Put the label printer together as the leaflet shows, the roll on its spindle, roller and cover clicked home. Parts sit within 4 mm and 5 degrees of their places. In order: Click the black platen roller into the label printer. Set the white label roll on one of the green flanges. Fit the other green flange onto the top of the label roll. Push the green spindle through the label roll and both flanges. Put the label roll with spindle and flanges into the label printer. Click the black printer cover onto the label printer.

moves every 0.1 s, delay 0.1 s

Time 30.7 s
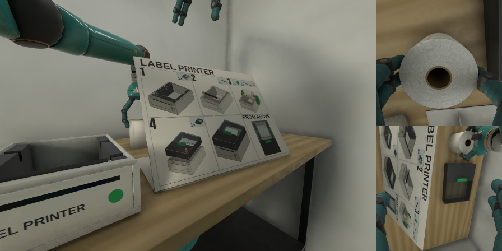C507 R503440355480595524437469571126t500425646i512574647m488574647e552422288 L457515388497600507594500534081t500550646i512452647m488451647e435463313 E506507

L500492500t500470496i500525498m500524498
L498483499500501500500i500525497
L488472496500504500500
L476466493500507500500i500524497m500523498
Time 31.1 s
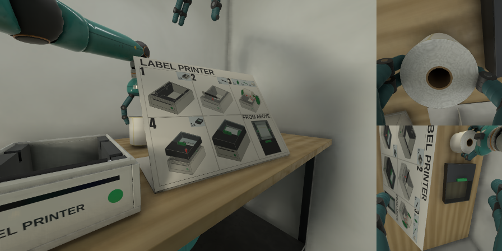C507 R503440355480595524437469571126t500425646i512574647m488574647e552422288 L455509387497600507595501531080t500550646i512453647m488452647e433460312 E506507

L464469490500510499500
L457476487500513499500
L453483485500515500500
L453486485500517500500
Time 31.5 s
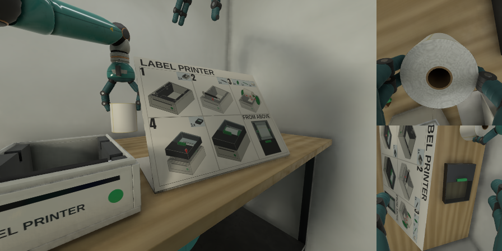C507 R503440355480595524437469571126t500425646i512574647m488574647e552422288 L440499383499600507599500516080t500550646i512453647m488452647e421456309 E506507

L453489484500518500500
L453491484500519500500
L452493483500519500500
L452494483500519500500
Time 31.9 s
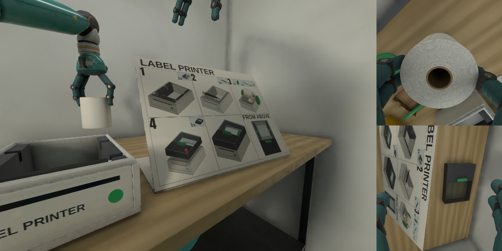C507 R503440355480595524437469571126t500425646i512574647m488574647e552422288 L419495377501600508599500488080t500550646i512453647m488452647e403455302 E506507

L453496482499519500500
L453498481499518500500
L453502481500517500500
L455506481500516500500
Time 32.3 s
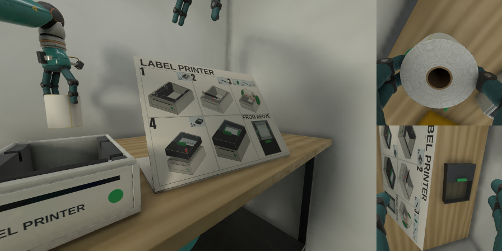C507 R503440355480595524437469571126t500425646i512574647m488574647e552422288 L398494369503600506592500461080t500550646i512453647m488452647e391454293 E506507

L461514483500513500500
L469520486500510500500
L482521492500506500500
L493517497
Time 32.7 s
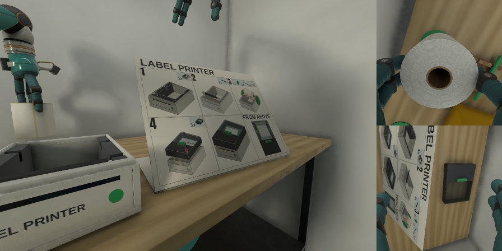C507 R503440355480595524437469571126t500425646i512574647m488574647e552422288 L382501362505600506584499445080t500550646i512453647m488452647e382457285 E506507

L499509500500501501500
hold
L501499499500500500500
hold
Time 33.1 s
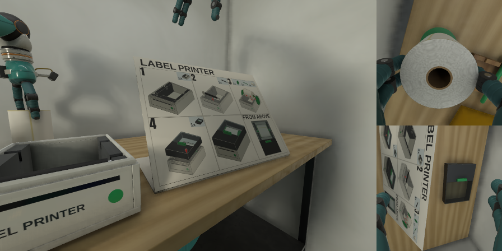C507 R503440355480595524437469571126t500425646i512574647m488574647e552422288 L381505362504600506583500444080t500550646i512453647m488452647e380458284 E506507

hold
L501504504
L502510508
L502515506
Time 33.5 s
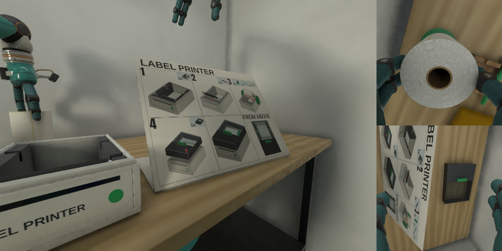C507 R503440355480595524437469571126t500425646i512574647m488574647e552422288 L382507363505600506583499444080t500550646i512453647m488452647e381459284 E506507

L500516501
L494511493500500501500
L488505486
L484500481
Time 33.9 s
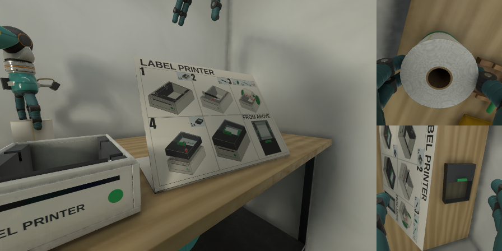C507 R503440355480595524437469571126t500425646i512574647m488574647e552422288 L380513362504600505583500444080t500550646i512453647m488452647e380461284 E506507

L482498478
L481498478
L482499479
L486501483
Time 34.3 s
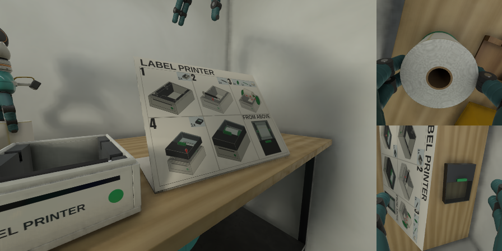C507 R503440355480595524437469571126t500425646i512574647m488574647e552422288 L372514353504600506583500444080t500550646i512453647m488452647e374459275 E506507

L491503489
L496502495
hold
hold
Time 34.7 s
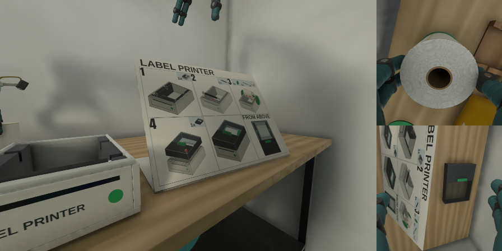C507 R503440355480595524437469571126t500425646i512574647m488574647e552422288 L369514349504600506583500444080t500550646i512453647m488452647e371458270 E506507

hold
L499502499t500485500i500512500m500512500
L499501499t500501500i500500501m500500501
Lt500501500i500499500m500498500
Lt500503500i500498500m500497500
Lt500503500i500497500m500497500
L500499500t500507500i500492500m500493500
L501492500t500508500i500491500m500492500
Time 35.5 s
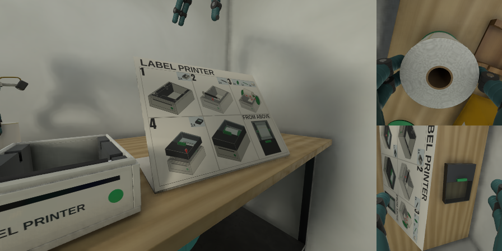C507 R503440355480595524437469571126t500425646i512574647m488574647e552422288 L369515349504600505583500444087t500553646i512450647m488449647e371458270 E506507

L501484500t500506500
L500480500t500502500
L500481500
L500489500
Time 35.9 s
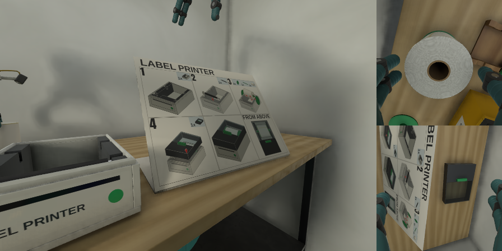C507 R503440355480595524437469571126t500425646i512574647m488574647e552422288 L369509348504600505583500444102t500560646i512442647m488442647e371457270 E506507

hold
hold
L497492497t500494500i500503500m500503500
L492484492t500486500i500511500m500511500
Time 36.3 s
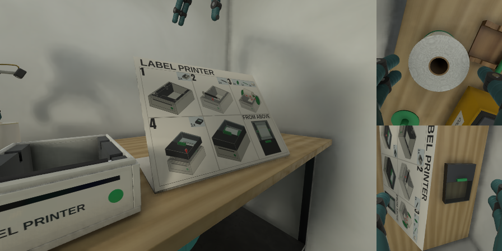C507 R503440355480595524437469571126t500425646i512574647m488574647e552422288 L369506349504600506583500444102t500560646i512441647m488441647e372456270 E506507

L480483482499500500500
L469488472t500492500i500511500m500511500
L462496468499500501500i500511500m500511500
L460503468t500498500i500511500m500511500
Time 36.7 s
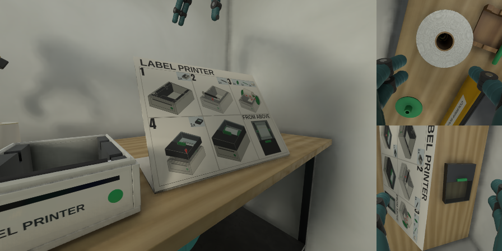C507 R503440355480595524437469571126t500425646i512574647m488574647e552422288 L361500341504600505583499444078t500547646i512452647m488452647e369453265 E506507

L459508469499501501500t500496500i500511500m500511500
L459510470498501501500t500493500i500510500m500510500
L459513472t500492500i500505500m500505500
L458515474499500501500t500489500i500504500m500505500
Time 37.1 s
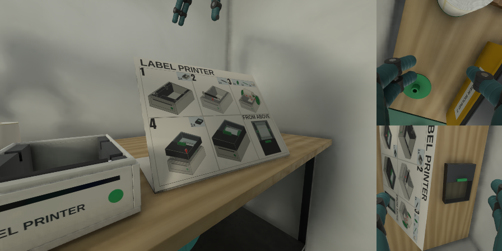C507 R503440355480595524437469571126t500425646i512574647m488574647e552422288 L343503327502600503582500443062t500543646i512464647m488464647e367451255 E506507

L458518476499500502500t500494499i500506499m500506499
L459522478499500502500t500497500i500502500m500502500
L463527481t500495499i500505499m500504499
L468531485499500501500t500498500i500499500m500499500
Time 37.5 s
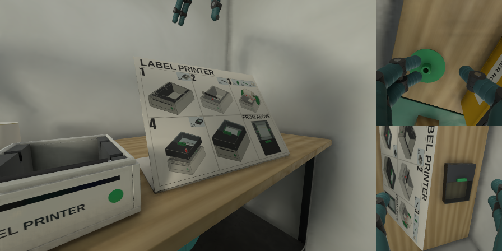C507 R503440355480595524437469571126t500425646i512574647m488574647e552422288 L325511316501600501582500443048t500535645i512470647m488470647e366451253 E506507

L479530491
L491524497
L498513500
L500504500
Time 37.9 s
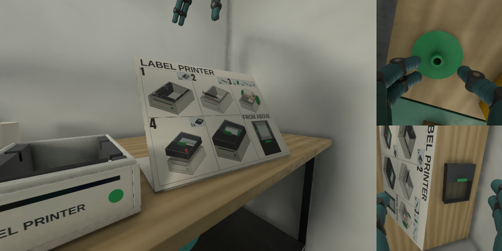C507 R503440355480595524437469571126t500425646i512574647m488574647e552422288 L315524312501600500582500443046t500533645i512469647m488469647e366457257 E506507

hold
L500500500
L500501500t500496500i500504500m500504500
L499507500t500495500i500505500m500505500
L498514500t500495500i500505500m500505500
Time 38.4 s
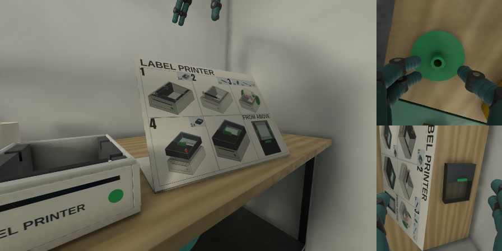C507 R503440355480595524437469571126t500425646i512574647m488574647e552422288 L315525312500600500582500443046t500532645i512469647m488470647e366457257 E506507

L498518501t500495500i500505500m500505500
L499516500t500495500i500505500m500505500
L500510500t500495500i500505500m500505500
Lt500495500i500505500m500505500
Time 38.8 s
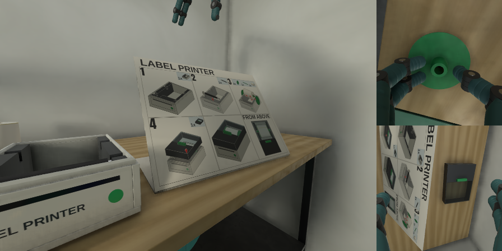C507 R503440355480595524437469571126t500425646i512574647m488574647e552422288 L314532312500600500582500443031t500525645i512476647m488477647e366460258 E506507

Lt500495500i500505500m500505500
Lt500495500i500505500m500505500
Lt500495500i500505500m500505500
Lt500495500i500505500m500505500
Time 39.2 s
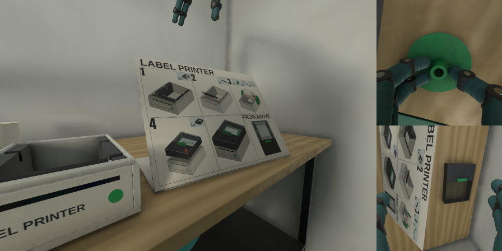C507 R503440355480595524437469571126t500425646i512574647m488574647e552422288 L315532312500600500582500443021t500520645i512481647m488481647e365460258 E506507

Lt500501500i500505500m500505500
Lt500498499i500502499m500502499
Lt500494497i500503498m500503498
Lt500491497i500503498
Lm500504499
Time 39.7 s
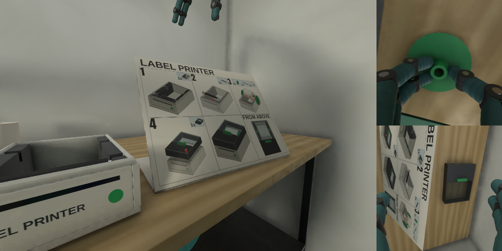C507 R503440355480595524437469571126t500425646i512574647m488574647e552422288 L315532312500600500582500443017t500519645i512484647m488484647e365460258 E506507

Li500505499
R499500499t500504500i500496500m500496500 L500498500t500494498
R495500491503498503500t500505500i500495500m500495500 L500489500m500505498
R491500481506495507500 L502479499500501499500
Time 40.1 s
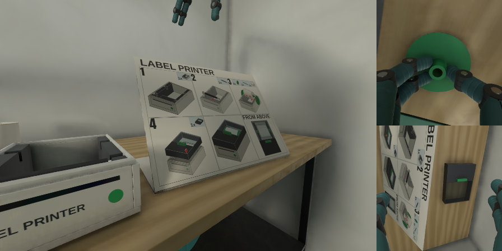C507 R503440354480595524437469571126t500426646i512573647m488573647e552422288 L315532312500600500582500443016t500517645i512483647m488484647e365460258 E506507

R490500472507493510500t500504500i500496500m500496500 L507471497500501497500
R487501467508492512500t500504500i500496500m500496500 L511468497501501496500
R484501463509491513500e548506492 L514467497501501495500
R483502458510489517500t500499500i500500499m500500499 L521464496501501494500
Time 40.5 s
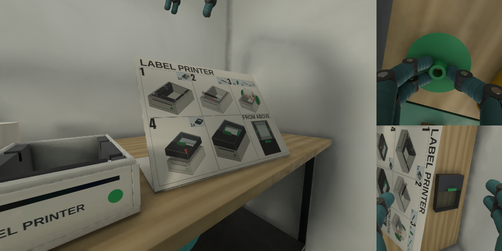C507 R498440344465588531436453561117t500432646i512566647m488566647e572423287 L317521311504600501582497442016t500517645i512484647m488484646e365455255 E506507

R483502453511486521500t500513503i500490502m500490502 L527461495501501493500
R484503452512485524500t500505501i500496501m500496501 L532461494502501491500
R484503453511485525500t500520502i500484502m500484502e544528490 L535462493502501490500e498488480
R484503455510484526500t500494498i500504499m500504499e538528490 L536464493501502489500
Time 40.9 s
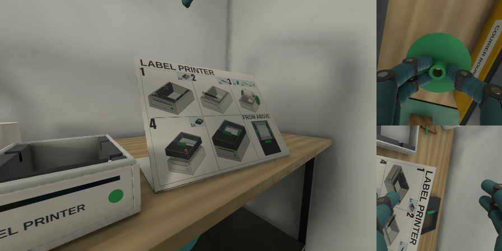C507 R490440325435567536445426540103t500440648i512560648m488560648e594430284 L328504309514599503580490441016t500517645i512484647m488484646e366447248 E506507

R484504455508484526500e530532494 L538464493502502488500
R483504455507484527500e523534498 L539466492502502487500
R481504456506485527500e514531502 L539468493502502486500
R476504459503486523500e501530512 L537472494502503486500
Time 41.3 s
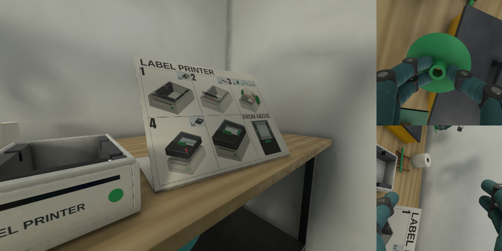C507 R482441305408532524472406519110t500436646i512563647m488563647e607443281 L345488306530595505576479438016t500517645i512484647m488484646e366444239 E506507

R472505462502487519500e482546528 L535475494501503487500e499498495
R471503473501491514500e469556534 L536476494501502486500e501497489
R473500489500495509500e465545529 L540475493502502485500
R481498497500498505500e475522516 L543473492502503483500
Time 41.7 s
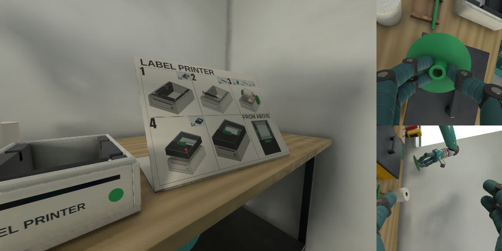C507 R471442289400503508498401514112t500434646i512564647m488564647e601462290 L362476304549587506568466435016t500517645i512484647m488484646e366442234 E506507

R491501500 L544475492502503482500
L544475492502503482500
L545477492501503482500
L545478493501503482500
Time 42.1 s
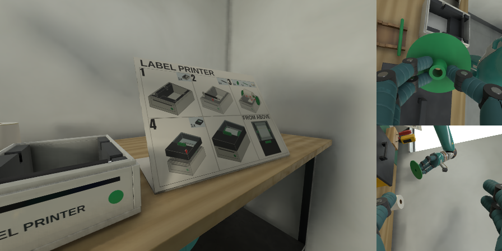C507 R466442288400499506502401514112t500434646i512564647m488564647e594468294 L384463300572570505553451431016t500517645i512484647m488484646e366442227 E506507

L546480493501503482500
L546481492501502482500
L547482492500502482500
L548483493500503482500
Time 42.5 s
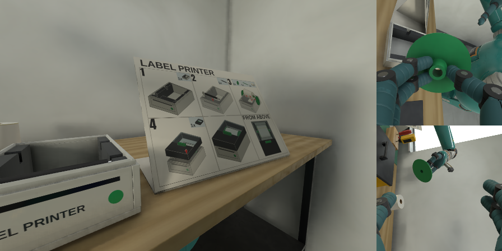C507 R466442288400499507502401514112t500434646i512564647m488564647e594468294 L402455296586551503538441429016t500517645i512484647m488484646e367442222 E506507

L548484493501503483500
L548485493500502484500
L549486492500502484500
L550489492500502485500t500495499i500506498
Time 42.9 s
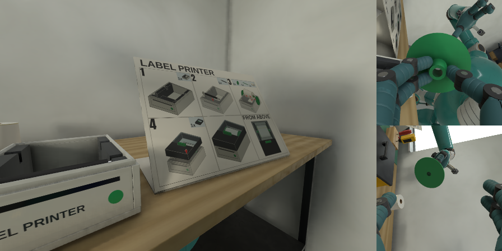C507 R466442288400499507502401514112t500434646i512564647m488564647e594468294 L427446292597526499517433427016t500517645i512484647m488484646e367443218 E506507

L550490492500502486500
L543493494500502488500
L531496496500501490500
L518499498500500493500
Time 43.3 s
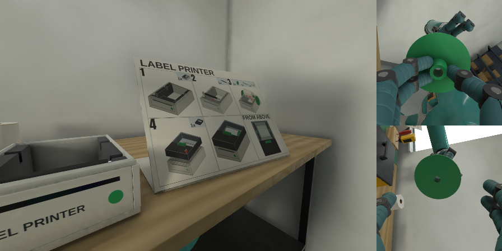C507 R466442288400499507502401514112t500434646i512564647m488564647e594468294 L445442289600508495502431427016t500517646i512484647m488484646e366445219 E506507

hold
L501500500500500499500
hold
Rt500502500
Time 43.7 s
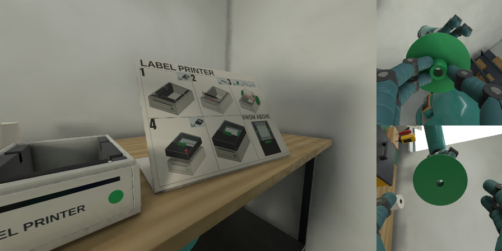C507 R466442288400499507502401514112t500434646i512564647m488564647e594468294 L450441288600502495498431428016t500517646i512484647m488484646e366445220 E506507

R496499500501500501500t500506500i500496500m500496500
R491499500501499503500
R485499501500499503500
R482499501500499502500t500502500i500496500m500496500
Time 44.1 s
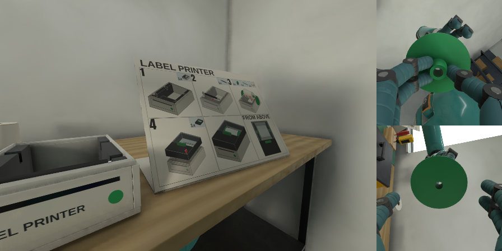C507 R463441288400496506504401513104t500439646i512561647m488561647e592470296 L450441288600502495498431428016t500517646i512484647m488484646e366445220 E506507

R482499501
R484499501500500501500t500502500i500496500m500496500
R489500501t500502500i500496500m500496500
Rt500502500i500496500m500496500
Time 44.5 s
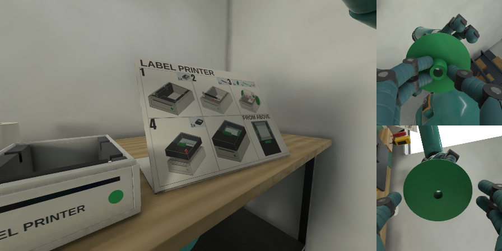C507 R456441288400495505506401513098t500441646i512557647m488557647e583473299 L450441288600502495498431428016t500517646i512484647m488484646e366445220 E506507

R500500500t500503500i500496500m500496500
Rt500503500i500496500m500496500
Rt500503500i500496500m500496500
Rt500503500i500496500m500496500
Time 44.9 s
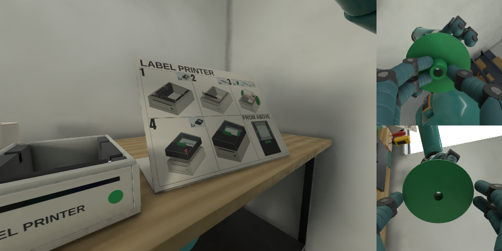C507 R456441288400494505506401513090t500445646i512552647m488552647e582473299 L450441288600502495498431428016t500517646i512484647m488484646e366445220 E506507

Rt500503500i500496500m500496500
Rt500499500i500501500m500496500
Rt500501500i500499500m500499500 Lt500494498m500503500
Rt500505500i500497500m500498500
hold
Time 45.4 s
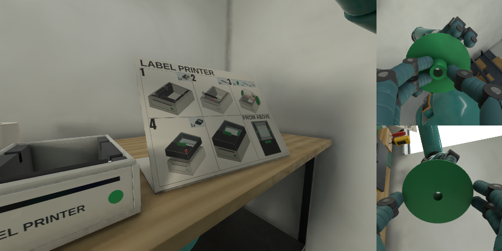C507 R456441288400494505506401513088t500445646i512551647m488550647e582473299 L450441288600502495498431428016t500517646i512484647m488484647e366445220 E506507

Rt500506500i500496500m500496500
Ri500495500
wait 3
R500499500 L500499500t500496498i500504498m500503499
R500498500 L500498500t500499500i500501500m500501500
Lt500501500i500499500m500499500
Lt500502500i500498500m500497500
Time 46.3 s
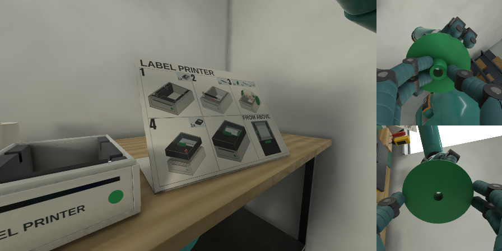C507 R456440288400495505506401513086t500447645i512550647m488550647e582473299 L450441288600502495498431428017t500518646i512484647m488484647e366445220 E506507

Lt500503500i500496500m500496500
R501500500 L498500500t500505500i500495500m500495500
R505501500 L489500501t500510500i500490500m500490500
R512502499 L479500501500500501500
R525502501 L473498500500499504500
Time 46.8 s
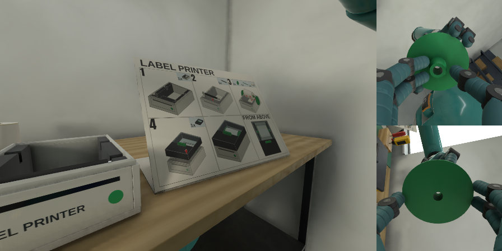C507 R457440288400495505506401513086t500446645i512550647m488550647e583473299 L448441289600502495498431428029t500524646i512478647m488478647e366445220 E506507

R537502503 L474495499501498507500
R541502507 L484492498501498511500
R539502510501499499500 L493492497500497515500e502497497
R533501511e545439458 L497492497499496515500e501500499
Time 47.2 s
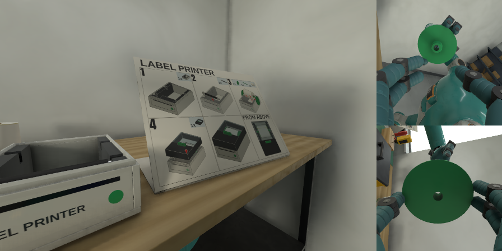C507 R471442290400495505506401513086t500446645i512550647m488550647e600469292 L438439289599512498507432427040t500529646i512472647m488472647e367444216 E506507

R525498511500501501500e529434459 L498493498500497513500e502495500
R519498509e516450467 L499496498500498511500
R517500507e509467475 L500497498499498511500
R516501507499499499500e507478480 L501496498499497511500
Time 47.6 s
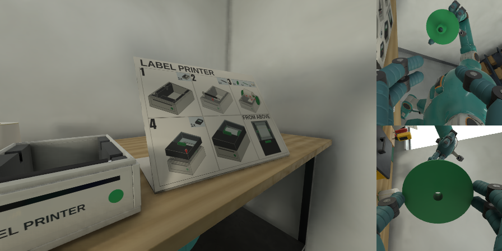C507 R482441295400494506507401512086t500446645i512550647m488550647e614445275 L436437288595532502524435428041t500529646i512472647m488472647e368442216 E506507

R516500507e508486483 L501496499500497510500
R521501510e509490482 L501496497499497515500
R530501515e512491477 L502495496498495524500
R534501517e512494477 L503495496497494527500
